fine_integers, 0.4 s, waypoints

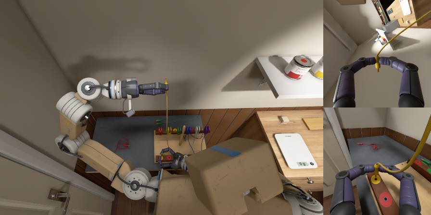R 236 242 83, 26 92 -28, 96 -27 1, 5, tips 0 -12 128, 0 9 129. L 274 212 616, 25 -96 -9, 47 20 -86, 4, tips 0 12 129, 0 -9 130. Base. Camera -75 182 1012, 57 9 -82, 15 -99 0
23560,24212,8277,-16370,-12583,-12392,453,0,-1198,12839,0,915,12917,27379,21209,61561,2695,19822,-16900,399,0,1176,12885,0,-883,12959,0,0,0

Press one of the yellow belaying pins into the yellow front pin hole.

23558,24208,8284,-16372,-12588,-12391,0,0,501,11684,0,-1631,10886,27366,21203,61573,2695,19824,-16899,0,0,-421,11950,0,1817,10462,25,-8,-3
